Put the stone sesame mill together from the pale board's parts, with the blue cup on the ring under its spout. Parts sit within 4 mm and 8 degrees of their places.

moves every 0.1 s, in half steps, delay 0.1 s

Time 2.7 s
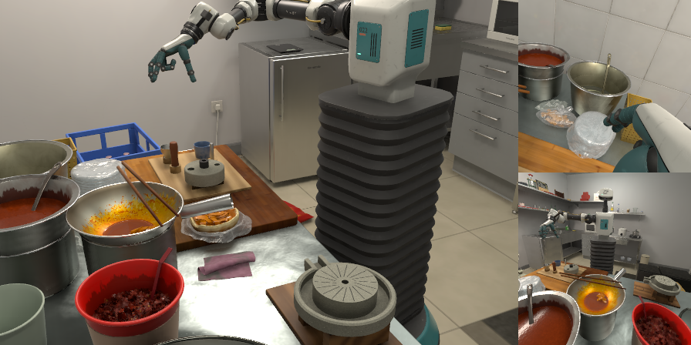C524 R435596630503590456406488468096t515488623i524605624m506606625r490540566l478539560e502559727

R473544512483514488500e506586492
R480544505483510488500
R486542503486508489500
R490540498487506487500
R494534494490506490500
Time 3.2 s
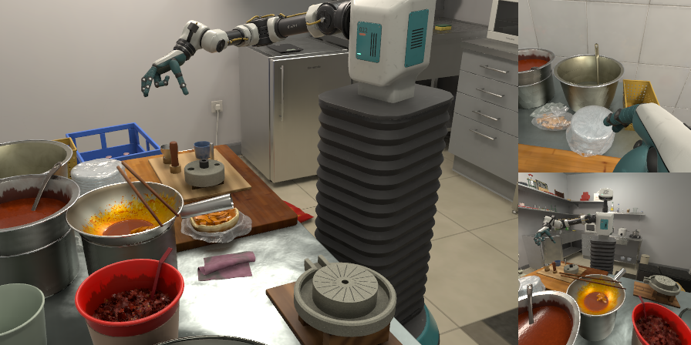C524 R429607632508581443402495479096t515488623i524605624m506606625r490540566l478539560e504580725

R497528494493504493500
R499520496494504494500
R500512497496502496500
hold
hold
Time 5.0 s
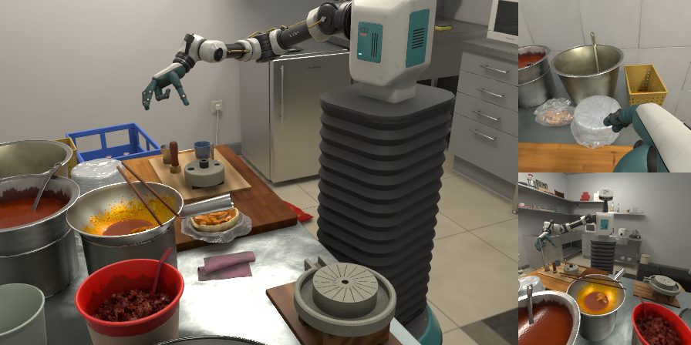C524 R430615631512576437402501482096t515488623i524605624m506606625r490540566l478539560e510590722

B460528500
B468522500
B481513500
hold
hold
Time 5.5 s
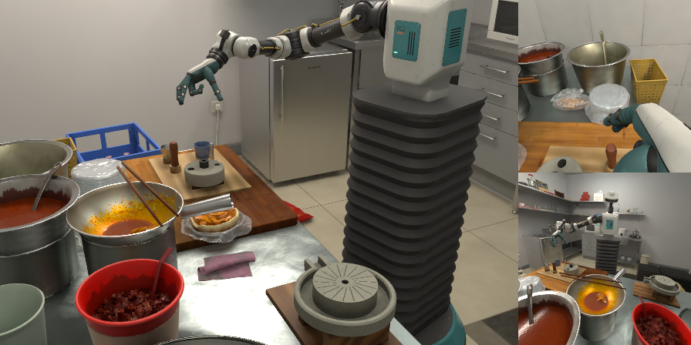C524 R455613634511577437402499482096t515488623i524605624m506606625r490540566l478539560e531592723

hold
hold
hold
hold
hold
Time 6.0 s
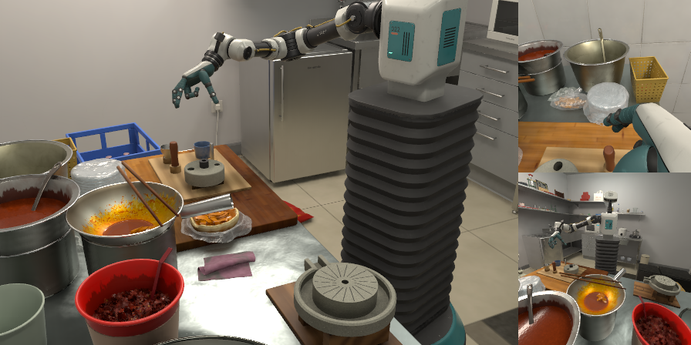C524 R452614633512577437402500482096t515488623i524605624m506606625r490540566l478539560e530590724

hold
hold
hold
R508512503506506500500t500505501i500493501m500494500
R518528510513514502500t500512501i500485501m500488500
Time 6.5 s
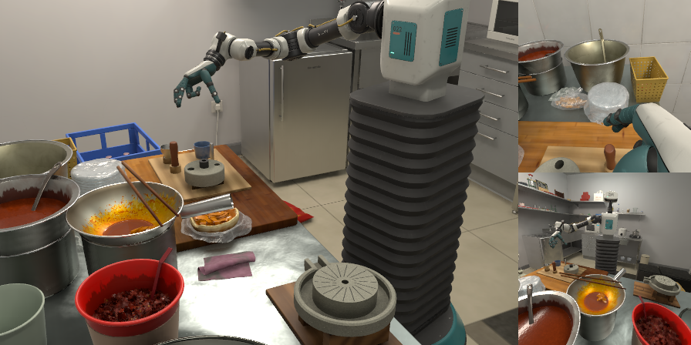C524 R452614634511577437402500483096t515488623i524605624m506606625r490540566l478539560e531590724

R527544516518520502500t500512501i500486501m500488500
R529550519521524502500t500513500i500489500m500488500
R528554520521526502500t500512500i500489500m500488500
R528556520521526499500t500513500i500489500m500488500
R527556519521524499500t500513500i500489500m500488500
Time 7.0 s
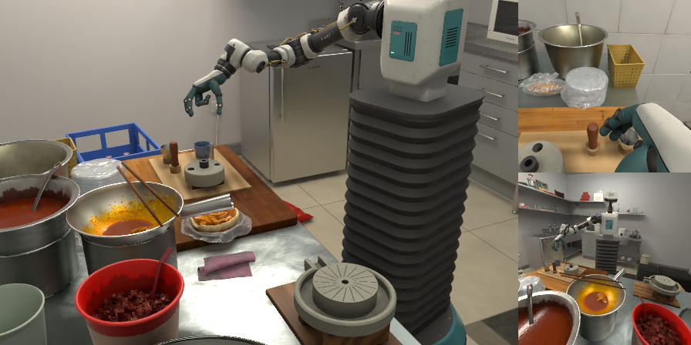C524 R458626638501585448400500499068t515505624i524586626m506589625r490540566l478539560e536598724

R525552517521522499500t500511500i500488500m500488500
R521542513517518500500t500510500i500488500m500488500
R517530509513514499500t500509500i500494500m500490500
R510516504507508499500t500504500i500496500m500495500
Rt500503500m500497500
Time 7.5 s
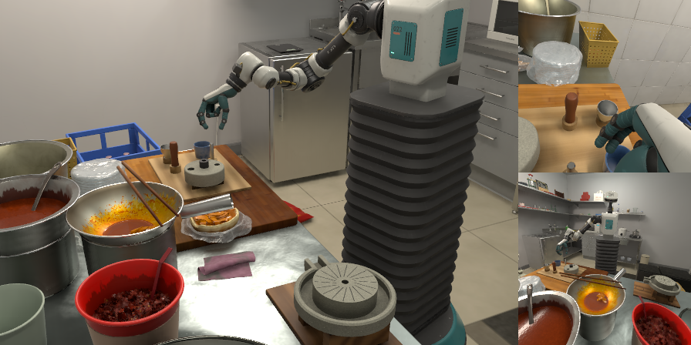C524 R463638643493592462402500517033t515522624i524569626m506571625r490540566l478539560e545617714

R500498500t500501500i500498500
Rt500507499i500496499m500496499r500501499l501501499
Rt500503499i500498499m500498499r500501500l501500500
R502506490i500498500m500499500
R499520476t500505499i500497499m500497499r500500499l500500499
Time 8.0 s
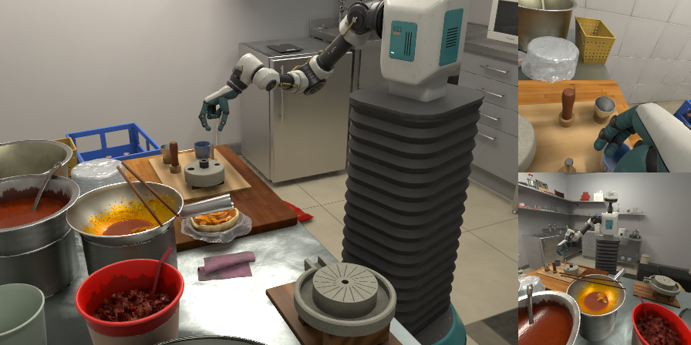C524 R463639644493593463402500519022t515528624i524565625m506566625r490540566l479539559e546618713

R496534465t500501500i500501500m501500500r500499500l500501500
R495538463t501507499i499497499m500497499r500500498l500500499
R498534469501500501500t500497501i500502501m500502501r500500501l500500501
R499526479t500502500i500499500m500499500r500500499l501500500
R499522484t499496501i501502501m500501501r500500501l500500501
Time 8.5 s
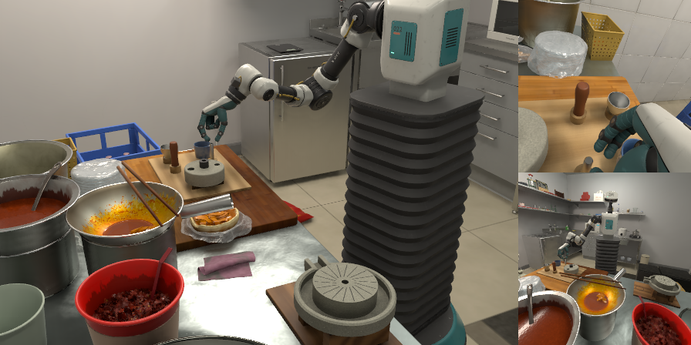C524 R462647637493593463402500518017t516532623i523563625m506564624r490540565l479539559e550628698

R499520487
R500516489
hold
hold
hold
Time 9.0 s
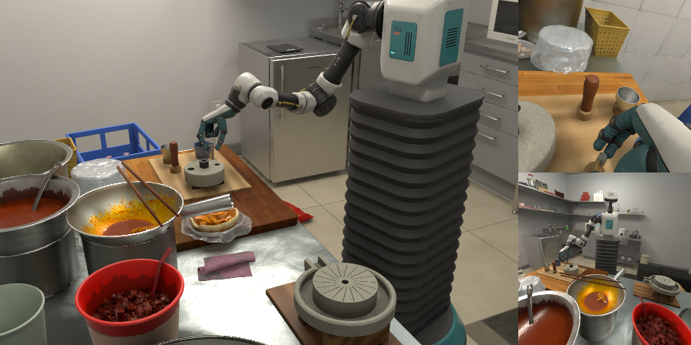C524 R461652634493593463402500518022t515528624i524565626m506565625r490540566l478539560e553631692

hold
hold
R503496500
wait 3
Rt500505500i500494500m500495500
hold
Ri500494500m500495500
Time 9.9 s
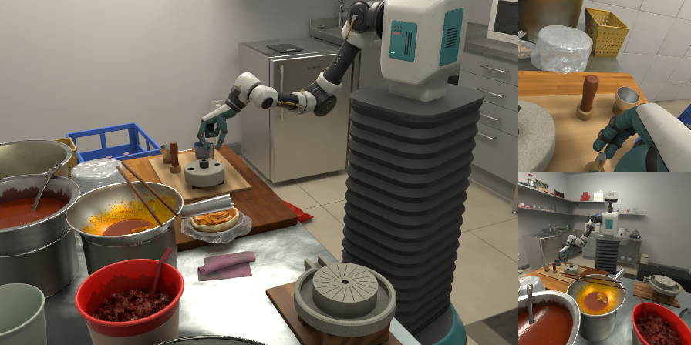C524 R462652634493593463402500519017t515530624i524563626m506563625r490540566l478539560e553631692

Rt500504500i500494500m500495500
Rt500503500i500494500m500495500
Rt500503501i500493500m500495500
Rt500499500i499494499m500494499
Rt500503499i499497499m500499499
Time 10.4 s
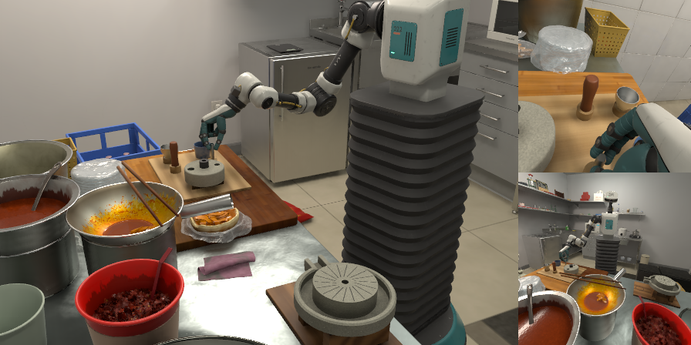C524 R462652634493593463402500519006t515534625i525554626m506556626r490540566l478539560e553631692

Rt501507497i499498498m500499498r500500497l501500498
R501498499i499499499m500500499
Rt501508498i499497499m500497499r500500497l501500497
Ri499496499r500500497l500500497
Rt500506499r500500497
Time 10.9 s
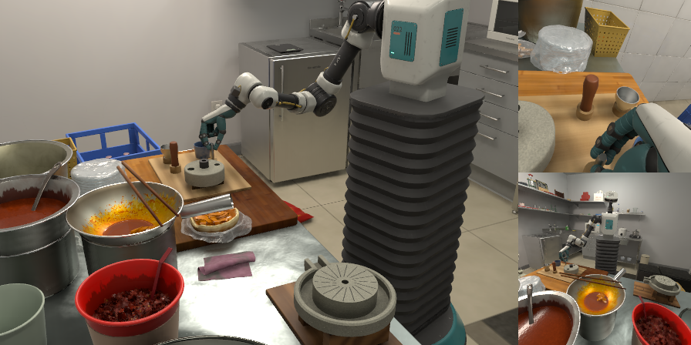C524 R461652634493593463402500519005t515535624i524554626m506556625r490540563l479539557e553631692

Rl500501498
hold
R501492499r500501499l500501498
R503472500
R501446499
R496430493500498500500t501506498r500501499
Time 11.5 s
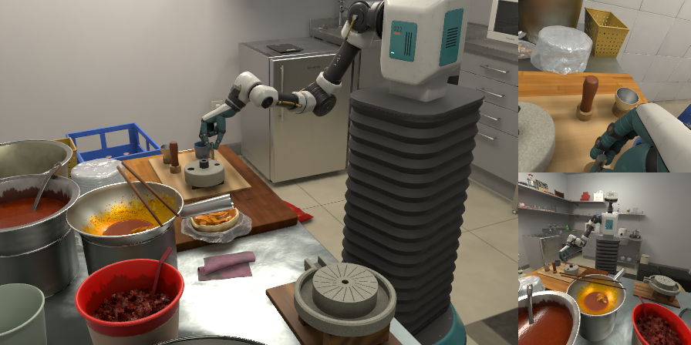C524 R462649634493593463402500519005t515535624i524554626m506556625r490541560l478540553e551630693

R487428484500494500500
R471434467500486500500
R451438450500478500500
R439442434500474500500
R434446430500472500500
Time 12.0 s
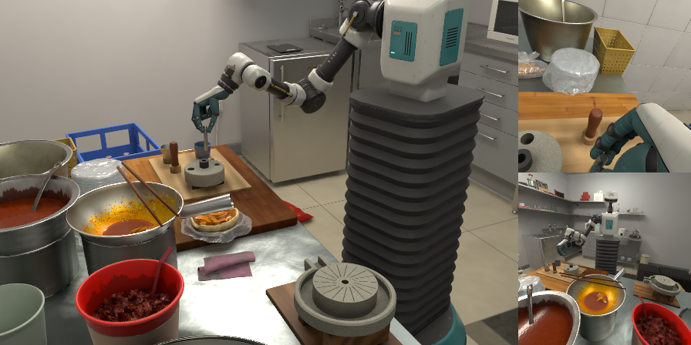C524 R456634629496593463400500510004t515535624i524554626m506556625r490542559l478540553e541626686

R433444428500472500500
R434442436500474500500
R437430447499480501500
R441420465500486503500
R446408482
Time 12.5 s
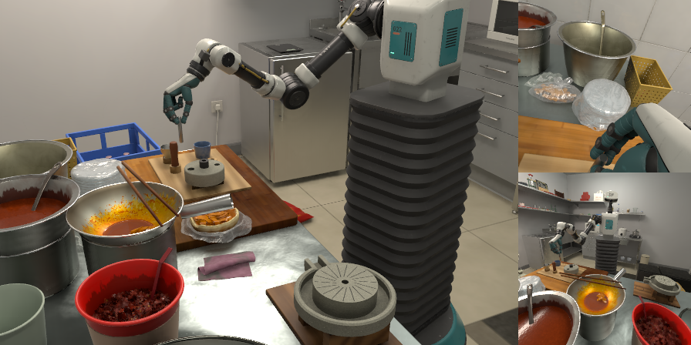C524 R437618611506593463401501486004t515535624i524554626m506556625r490542559l478540553e522610661

R451402495
R452400499
R456406501
R465420498500500500500
R476440498
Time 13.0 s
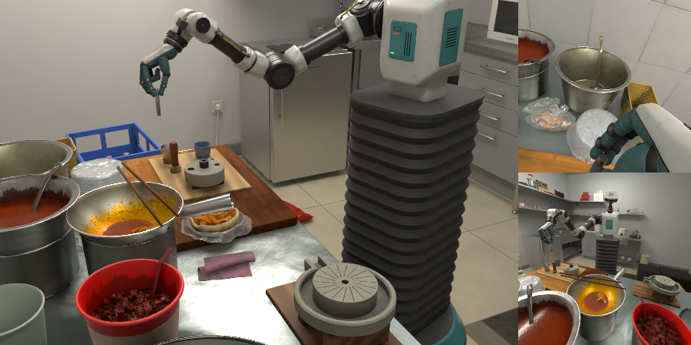C524 R425598610506593463401500484004t515535624i524554626m506556625r490542559l478540553e513593653

R489464500
hold
hold
hold
hold
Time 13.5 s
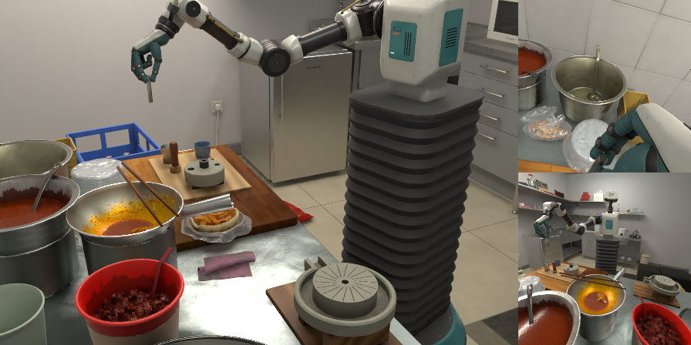C524 R421590610506593463401500484004t515535624i524554626m506556625r490542559l478540553e510585650

hold
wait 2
B500500502
B500501509
B500503520
B501505531
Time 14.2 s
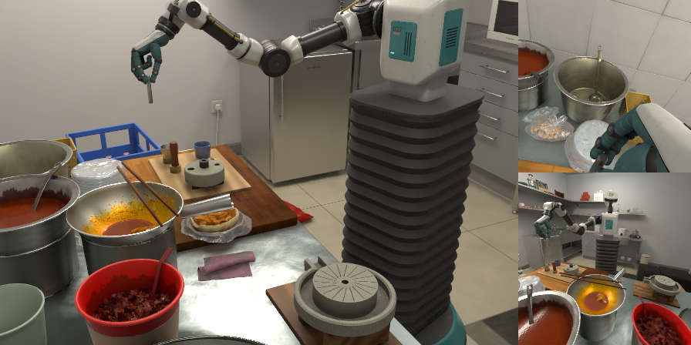C524 R422590605507593463402500482004t515535624i524554626m506556625r490542559l478540553e511585647

B501506542
B501507551
R504496499 B501508559
B501509567
B501510573
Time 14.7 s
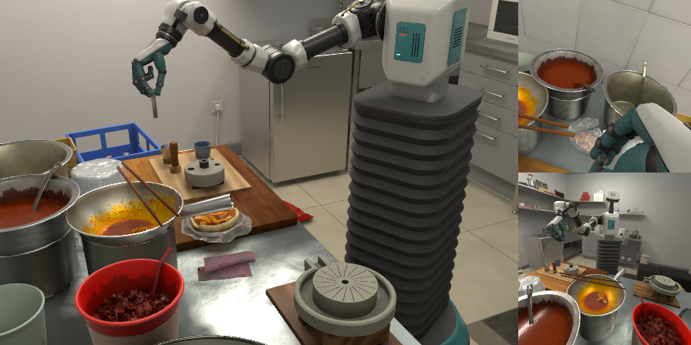C524 R433590570513593465406500466004t515535624i524554626m506556625r490542559l478540553e512585629

B501511579
B501511582
B501511584
B501511584
B501511584
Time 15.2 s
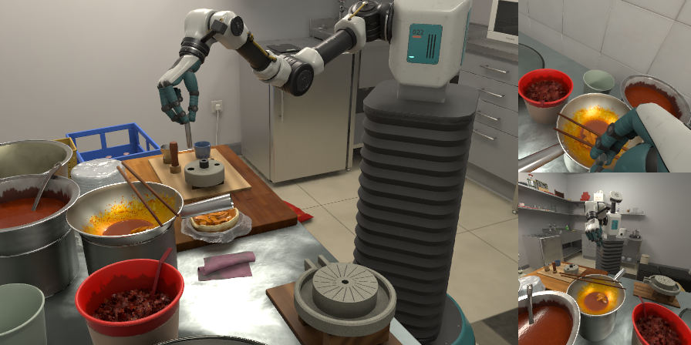C524 R463590516522593470420500441004t515535624i524554626m506556625r490542559l478540553e522585596

B501511582
B501511578
B501510571
B501509565
B501508557
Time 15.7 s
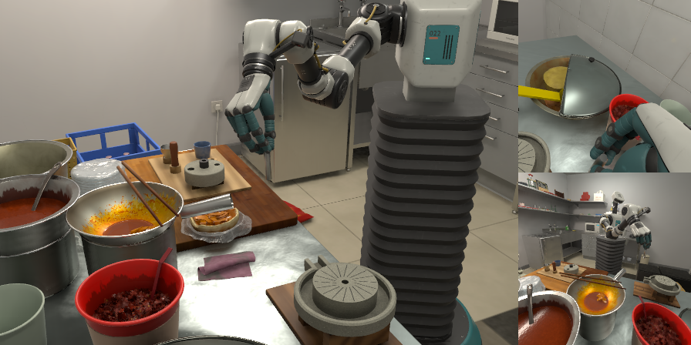C524 R507590474530593478439500421004t515535624i524554626m506556625r490542559l478540553e542585566

B500506549
B500505539
B500504528
B501503517
hold
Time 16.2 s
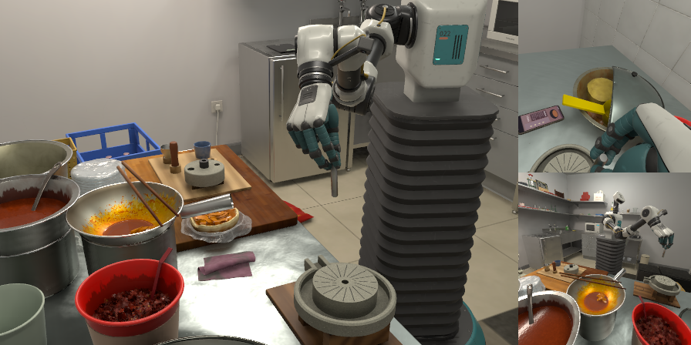C524 R534590457533593482451500413004t515535624i524554626m506556625r490542559l478540553e557585553

hold
hold
hold
hold
hold
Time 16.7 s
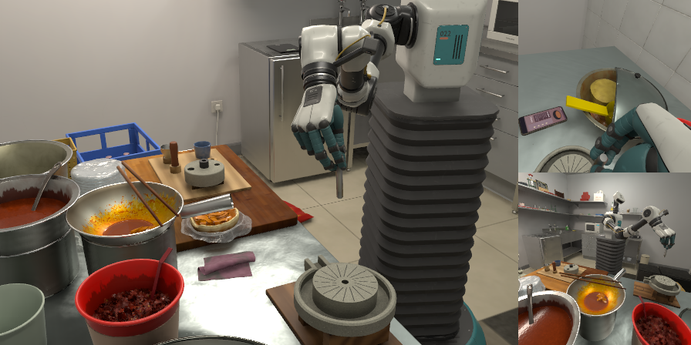C524 R535590457533593482452500412004t515535624i524554626m506556625r490542559l478540553e558585551

hold
hold
hold
R504520496501506501500
R509546486500512503500
R513572479501516504500
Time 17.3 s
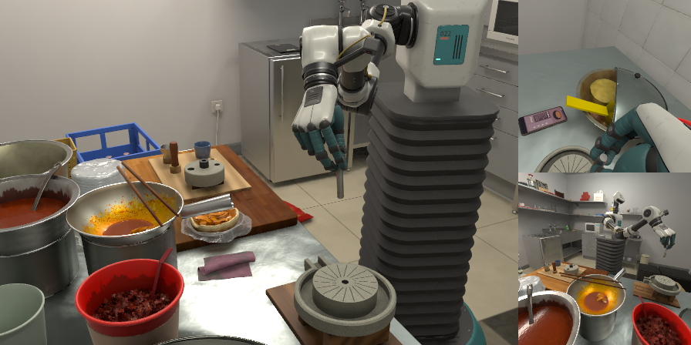C524 R535593456532593482450500414004t515535624i524554626m506556625r490542559l478540553e560587551

R514580475503518506500
R513586473503520506500
R513586473501520507500
R512580478500518506500
R512570480501516504500
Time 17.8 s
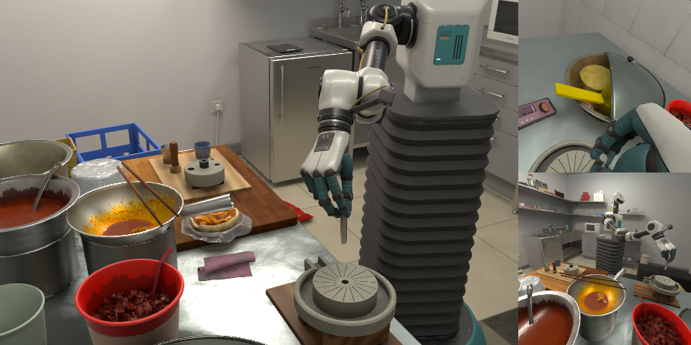C524 R537612449525595479438500422004t515535624i524554626m506556625r490542559l478540553e566591551

R507554490
R504538496
R503520503499502501500
R503504503
hold
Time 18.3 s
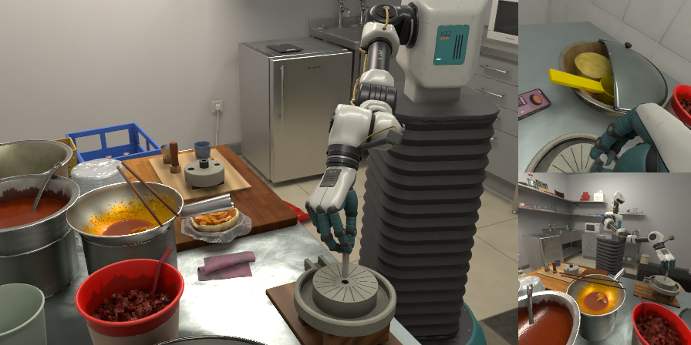C524 R538626446522595478432499426004t515535624i524554626m506556625r490542559l478540553e570592551

hold
R503494503
hold
hold
R501494504
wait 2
R503494503
hold
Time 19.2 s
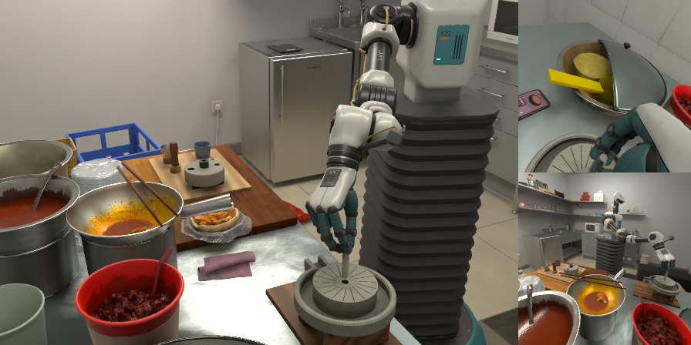C524 R538626446522595478432498427004t515535624i524554626m506556625r490542559l478540553e570593551

hold
R503502503
R504506501500500503500
R506510503
R504510504
R501510504
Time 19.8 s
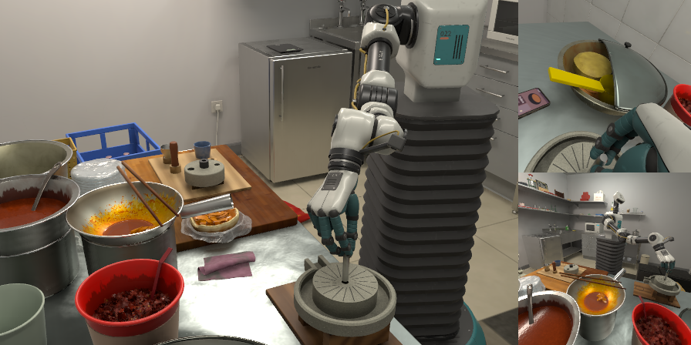C524 R539628446521595478432498427004t515535624i524554626m506556625r490542559l478540553e571593551

R500508503
hold
hold
hold
R503506503
R504518504
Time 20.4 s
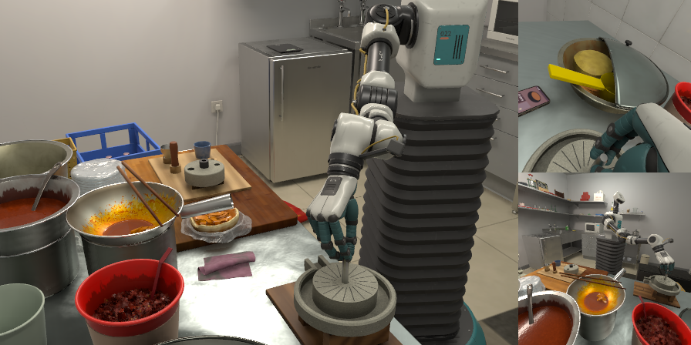C524 R538630446521595478432498427004t515535624i524554626m506556625r490542559l478540553e571593551

R504528504
R503526503
R501518501
R503510503t500505499i500498500
R501502504t500502500i500499500m500499500
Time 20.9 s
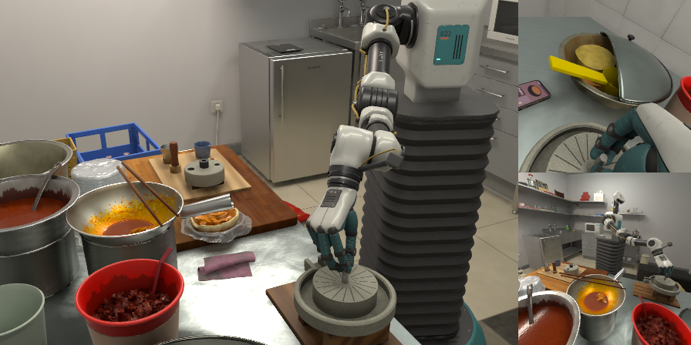C524 R539637446521595478432498427004t515535624i524554626m506556625r490542559l478540553e571594551

Rt500499500i500501500m500501500
R501496504t500497500i500503500m500503500
Rt500495500i500505500m500505500
Rt500491500i500512500m500510500r500500502l500499502
Rt500495500m500507500l501498503
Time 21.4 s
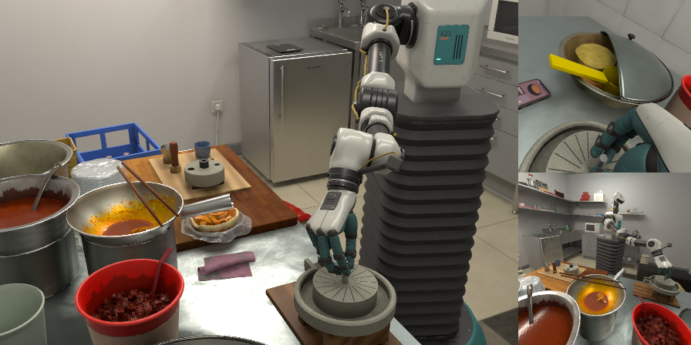C524 R539638446521595478432498427010t515532624i524556626m506559626r490542559l478540553e571595551

Rt500498500i499506500l501498503
Rt500501500r500500502l501499503
Ri500499499l500500502
Rr500500502
Rr500500502l500500501
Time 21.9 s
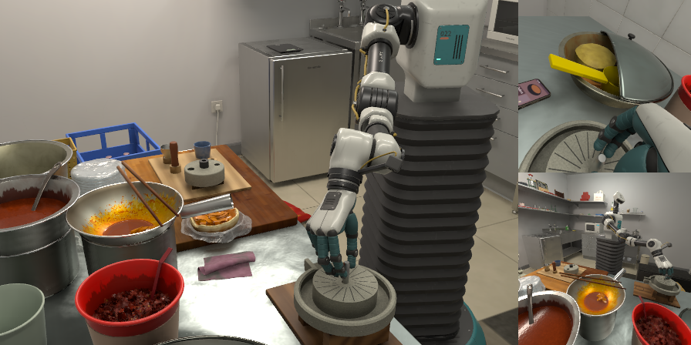C524 R539638446521595478432498427022t515528624i524565626m507566626r490541562l479538557e571594551

Rl500500501
Rr500500502l500500501
Rr500499501l500501501
Rr500499501
Rr500499501
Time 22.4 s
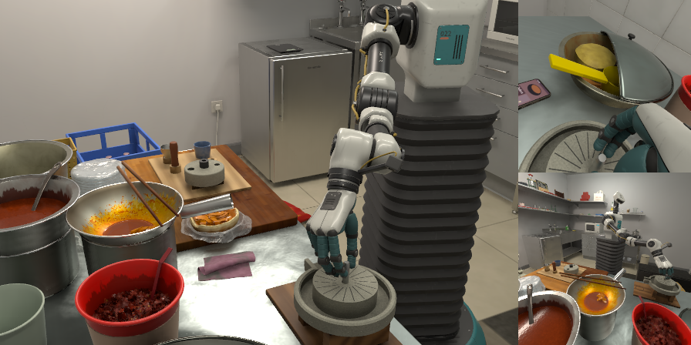C524 R539638446521595478432498427022t515528624i524565625m507566626r490541565l479539559e571594551

R500486506
R494460511
R483436520t500492500i500509500m500508500
R474422531499498496500t500480500i500521500m500520500
R466426542494498489500t500469500i499531500m500528500
R448432556489496477500t501475500i499528500m500526500
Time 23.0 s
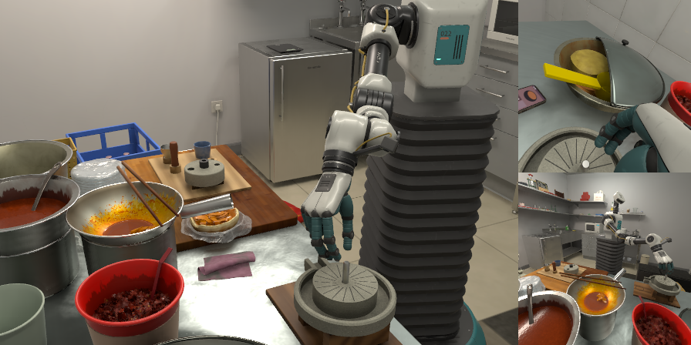C524 R535628449521595478432498426038t515521625i524574625m507574626r490540566l479539559e568597553

R438440569486494469500t500483499m500518499
R431444578485492467500t500492499
R430446583488492467500
R428450584492490472500
R427452583496490476500
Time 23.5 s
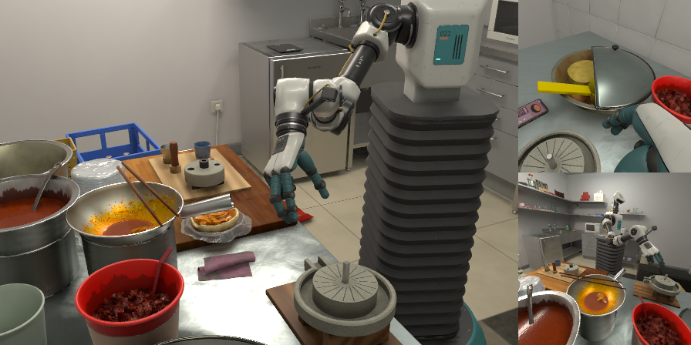C524 R519612467546583469437507423094t515493624i523602625m507601625r490540566l479539559e538601573

R427456583502490482500
R425458584507490487500
R427464585511490494500
R427468585516490499500
R428472584520488506500
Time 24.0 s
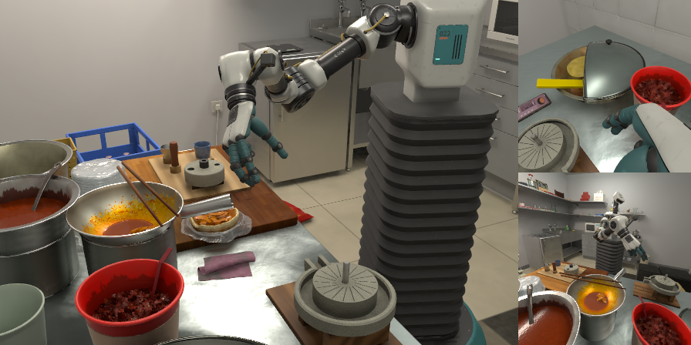C524 R502603486558578476444516418094t515492624i523602625m507601625r490540566l479539559e521591586

R433476580521488510500
R447482566521488513500
R463486548515492510500
R483492525508496506500
hold
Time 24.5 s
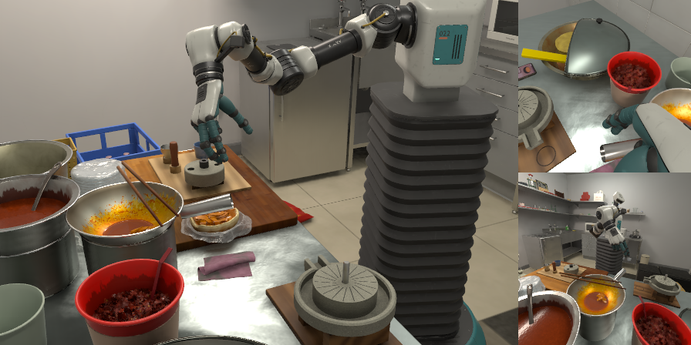C524 R486598504553585495451526417094t515492624i523602625m507601625r490540566l479539559e516581589

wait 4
R504498501
hold
hold
hold
B500500498
B500500491
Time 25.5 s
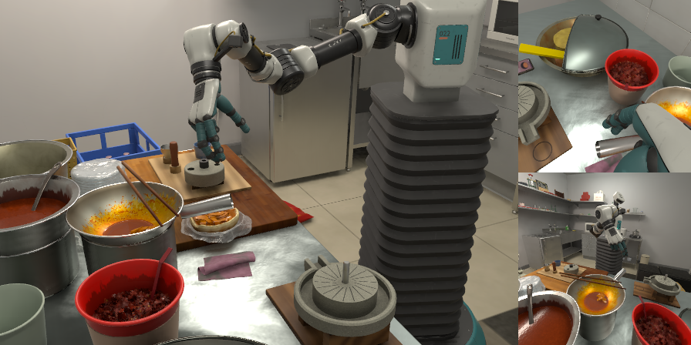C524 R485599505552585496451526417094t515492624i523602625m507601625r490540566l479539559e516581589

B500500479
B500500464
B500500451
B500500440
B500500432
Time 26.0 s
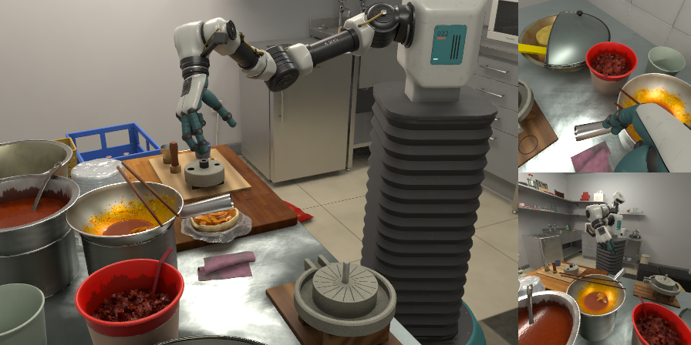C524 R474599519552585491443526422094t515492624i523602625m507601625r490540566l479539559e512581600

B500500424
B500500421
B500500421
B500500423
B500500428
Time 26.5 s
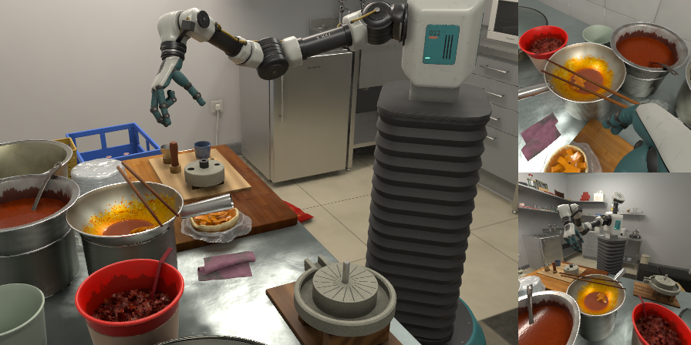C524 R450599564548585478425526440094t515492624i523602625m507601625r490540566l479539559e509581632

B500500435
R504496501501500501500 B500500445
B500500456
R504498499 B500500470
B500500484
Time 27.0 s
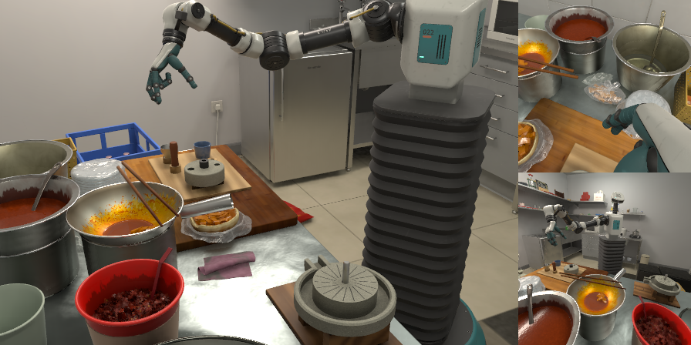C524 R441598606541585468413526458094t515492624i523602625m507601625r490540566l479539559e512581659

hold
hold
R504500499500502500500 B500500500
R509514494500512500500
R516530487500522500500
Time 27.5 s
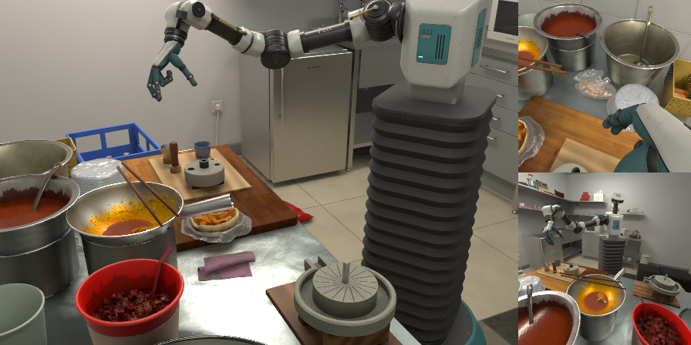C524 R440599611540585467412526461094t515492624i523602625m507601625r490540566l479539559e514582664

R521544482500530500500
R524550479500536500500
R524556479500538500500
R526556483499538501500
R526556489499538501500
